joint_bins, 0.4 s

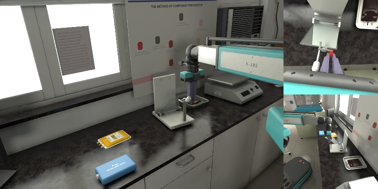R joints 61 88 120 1 -88 -6, 361 -558 170, 1 0 -100, -82 -57 -1, 12. Torso joints 656. Camera 421 503 612, 19 -91 -35, -98 -18 -7

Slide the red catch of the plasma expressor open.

132 128 129 128 128 124 14 128
